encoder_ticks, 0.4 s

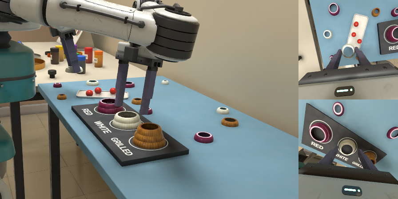R joints 75 47 -77 116 90 -102 55, 358 -194 65, -16 -4 -99, 25 -97 0, 83. L joints 77 56 -75 139 74 -94 71, 361 185 98, 25 -4 -97, -17 -99 -1, 56. Torso joints 381. Camera -146 -954 361, 57 77 -29, 81 -58 5
2900,2579,1171,3371,3067,890,2674,83,2920,2680,1195,3632,2887,977,2859,56,381

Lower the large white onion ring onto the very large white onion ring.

2935,2575,1190,3241,3058,879,2598,83,2943,2451,1158,3560,2875,949,2892,56,381
